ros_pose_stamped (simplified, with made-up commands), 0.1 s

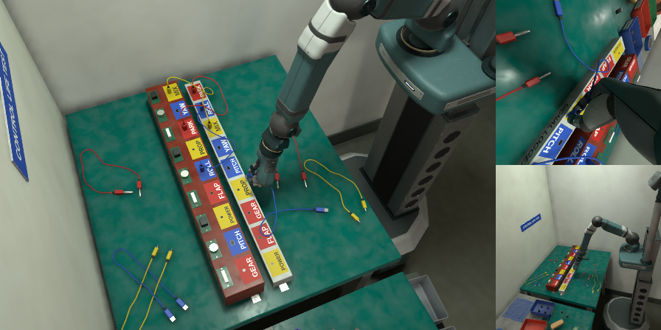R 587 60 74, 32 -54 -78, 26 84 -48, 1, tips 16 36 124, 16 59 125, 7 44 66. Base. Camera 879 729 1226, -21 -51 -83, -92 38 0
pose: {position: {x: 0.5874, y: 0.0601, z: 0.0741}, orientation: {x: 0.083, y: 0.939, z: -0.272, w: 0.193}}
gripper: {position: 0.0010}
thumb: {thumb_x: 0.0160, thumb_y: 0.0359, thumb_z: 0.1241}
index: {index_x: 0.0158, index_y: 0.0593, index_z: 0.1252}
middle: {middle_x: 0.0066, middle_y: 0.0445, middle_z: 0.0658}
base: {forward: 0.0000, left: 0.0000, turn_left: 0.000}

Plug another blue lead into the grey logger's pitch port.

pose: {position: {x: 0.5907, y: 0.0529, z: 0.0785}, orientation: {x: 0.158, y: 0.937, z: -0.260, w: 0.172}}
gripper: {position: 0.0000}
thumb: {thumb_x: 0.0159, thumb_y: 0.0412, thumb_z: 0.1227}
index: {index_x: 0.0162, index_y: 0.0539, index_z: 0.1236}
middle: {middle_x: 0.0066, middle_y: 0.0444, middle_z: 0.0656}
base: {forward: -0.0001, left: 0.0000, turn_left: 0.000}
